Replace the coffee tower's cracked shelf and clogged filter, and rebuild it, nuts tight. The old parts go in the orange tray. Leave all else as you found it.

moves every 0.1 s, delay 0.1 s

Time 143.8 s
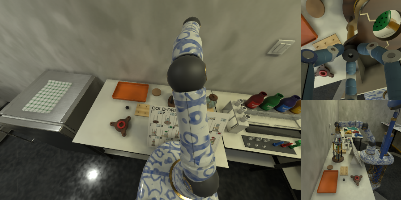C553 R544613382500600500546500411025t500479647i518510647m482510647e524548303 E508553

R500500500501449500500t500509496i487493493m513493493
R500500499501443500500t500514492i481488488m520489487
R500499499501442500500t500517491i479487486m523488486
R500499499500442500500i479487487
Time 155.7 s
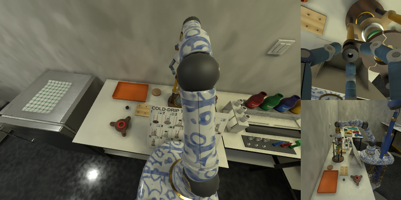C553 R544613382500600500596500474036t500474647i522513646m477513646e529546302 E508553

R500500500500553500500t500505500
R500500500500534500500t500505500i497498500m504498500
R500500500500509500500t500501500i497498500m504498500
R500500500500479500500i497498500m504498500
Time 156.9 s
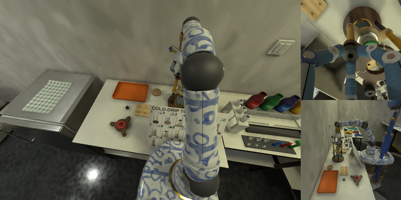C553 R544613382500600500596500527021t500481646i515511645m484509646e532545301 E508553

R500498499501442500500
R500498499500443500500
R500498500500443500500
R501498500500443500500
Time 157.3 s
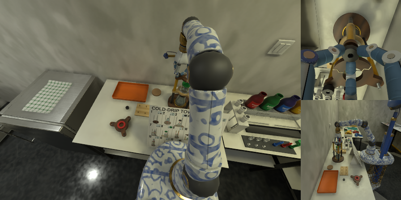C553 R544613382500600500544500590021t500481646i515511646m484509646e536544300 E508553

R501498499501442500500e505499499
R501498499501442500500
R500498499500442500500
R501498500500443500500
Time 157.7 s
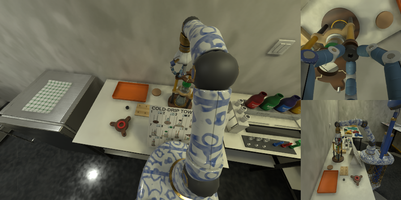C553 R544613382500600500462500593021t500481646i515510646m484509646e538544300 E508553

R501498500500443500500
R501498500501443500500
R501498500501442500500
R501498500501442500500
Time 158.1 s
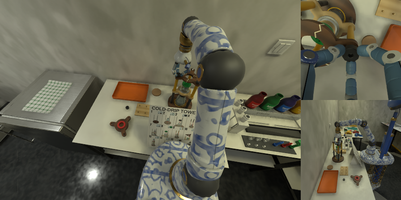C553 R544613382500600500406500534021t500481646i516511646m484510646e542544300 E508553

R501498500500443500500
R501498500500443500500i482486488
R501498500500443500500
R501498500501442500500
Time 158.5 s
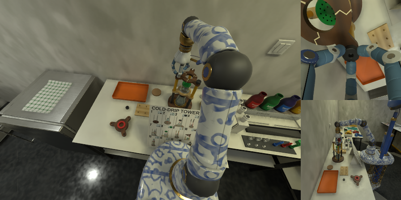C553 R544613382500600500412499453021t500482646i516511646m484510646e546544300 E508553

R501498500501447500500
R501498500501466500500
R500498500500487500500
hold
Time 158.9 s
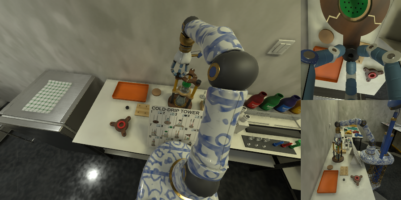C553 R544613382500600500463500407021t500482646i515511646m484510646e548544300 E508553

hold
Rt500513494i487489492m515490492
R501498500500501500500t500504498i495496498m505496498
R501498500500505500500t500499500i501500500m499500500
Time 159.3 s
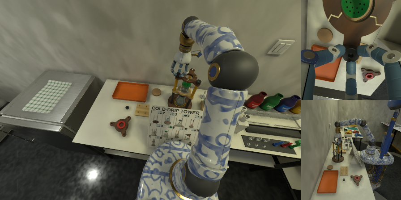C553 R544613382500600500465500406022t500481646i516511646m484510646e548544300 E508553

R500498500500523500500t500499500i501501500m499500500
R500499500500542500500t500498500i501501500m499500500
R500500500500551500500t500498499i502501499m499500499
R500500500500553500500t500496500i503502500m497501499
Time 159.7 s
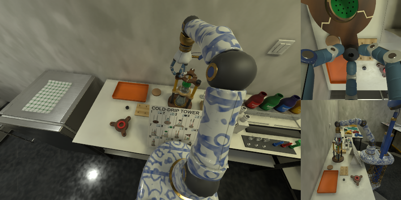C553 R544612382500600500430500428027t500479646i518512646m482512647e547544300 E508553

R500500500500553500500i503502499
R500500500499554500500e489500501
R500500500499554501500i502500500
R499500500500553500500t500499500m499500500
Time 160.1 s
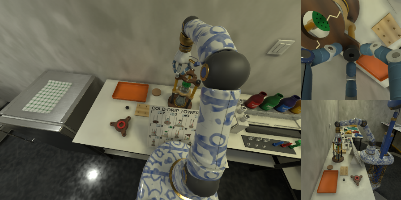C553 R544613382500600500400500498033t500476646i521514646m479513646e544544300 E508553

R500500499500553500500
R500499500500553500500t500499500i501500501m499500501
R500499500500553500500
R500500500500554500500
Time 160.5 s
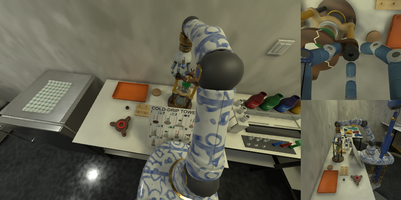C553 R544613382500600500421500561035t500475646i522513646m478513646e541544300 E508553

R500500500500554501500
R500500500499553501500
R501500500499553500500
R500500500500553500500
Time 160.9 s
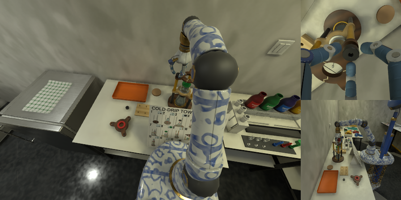C553 R544613382500600500497500600036t500474646i522513647m478513647e538544301 E508553

R500500499500553500500
R500500499500553500500
R500500500500553500500e489503501
R500500500500553500500
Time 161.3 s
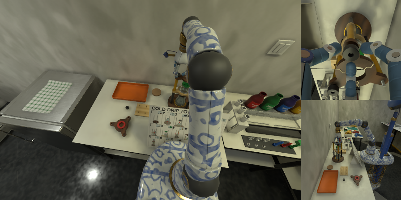C553 R544613382500600500568500574036t500474646i522513647m478513647e535544301 E508553

R500500500500554500500
R500500500500554501500
R500500500499553501500
R500500500499553500500t500502500i497498500m503498500
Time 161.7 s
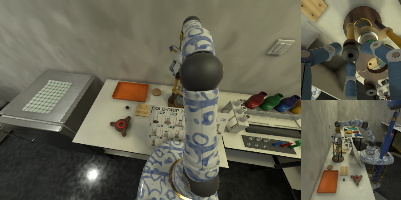C553 R544612382500600500600500505036t500474646i522513647m478513647e531545301 E508553

R500500500500553500500t500505500i496497500m505497500
R500500500500550500500i495497500
R500500500500532500500t500505500i495497500m505497500
R500500500500509500500t500505500i495497500m501499500
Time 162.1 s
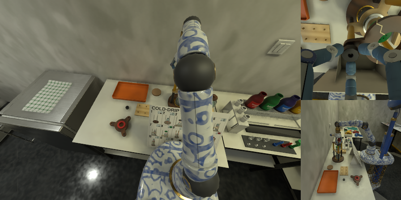C553 R544612382500600500578500437027t500479647i519511647m481511647e527546302 E508553

R500499500500480500500t500499500i495497500m501499499
R501499500500458500500t500504498i494497497m507496497
R500500500500448500500t500510495i487491492m516492492
R500500500501446500500t500517492i481487487m524488487
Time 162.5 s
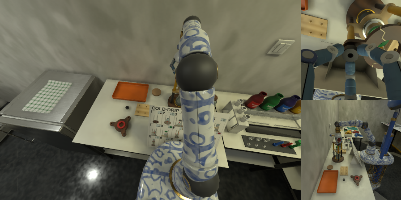C553 R544612382500600500595500468024t500479647i516510647m481509647e529546302 E508553

R500499500501447500500t500517492i480486487m524489486
R500499500501446500500e505497499
R500499500500446500500
R500498500500447500500
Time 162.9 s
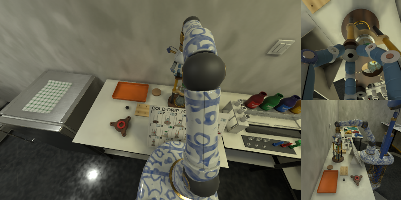C553 R544613382500600500590500544022t500481646i515510646m483509647e532545301 E508553

R500498500501447500500
R500499500501446500500
R500498500501446500500
R500498500500446500500
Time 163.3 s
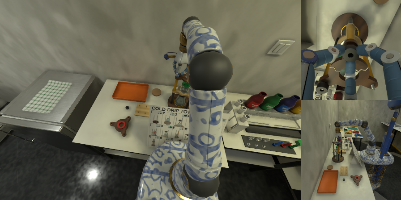C553 R544613382500600500542500591022t500481646i516510647m483509646e535544301 E508553

R500498499500447500500
R500498499500447500500
R500498499501447500500
R500498499501446500500
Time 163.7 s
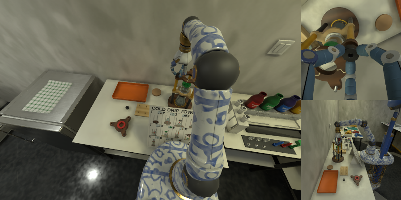C553 R544613382500600500466500594022t500481646i516510647m483509646e539544300 E508553

R500498499501446500500i480485486m522490487
R500498500500446500500
R501498500500447499500
R501498499500447500500
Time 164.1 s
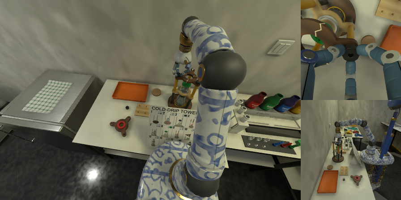C553 R544613382500600500409500542022t500481646i516509647m483509646e542544300 E508553

R501498499501446500500
R501498499501446500500
R501498499500446500500
R501498500500447500500
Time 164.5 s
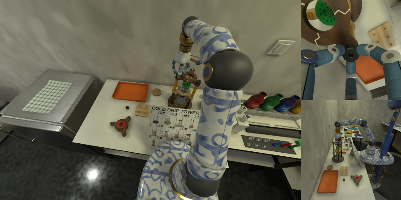C553 R544613382500600500410500457022t500481646i516509647m484510646e545544300 E508553

R501498500500447500500e504501500
R500499499500450500500
R500499500500468500500
Ri478487486m520489489
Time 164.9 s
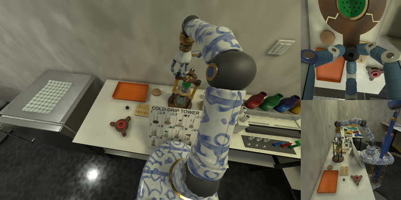C553 R544612382500600500461500408022t500481646i517508647m485510646e547544300 E508553

R501498499
hold
hold
R500500500
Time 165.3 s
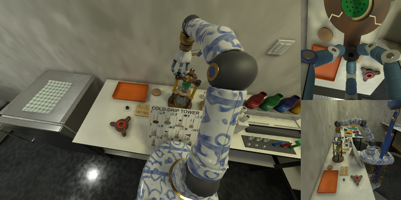C553 R544612382500600500465500406022t500481646i517509647m485510646e548544300 E508553

R500499500
R500494500
R500489500
R496488501500504500500
R490491503500509500500
